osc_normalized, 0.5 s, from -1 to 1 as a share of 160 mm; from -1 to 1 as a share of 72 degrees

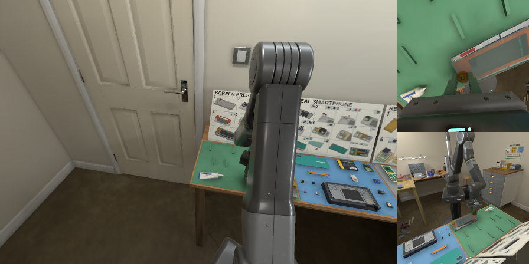R 461 171 49, 0 0 -100, 6 -100 0, 25. Base. Camera -99 52 726, 63 46 -63, 59 -81 0

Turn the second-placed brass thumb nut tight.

[-0.001, -0.003, -0.005, -0.002, 0.001, -0.678, 1.00, 0.000, 0.000, 0.000]
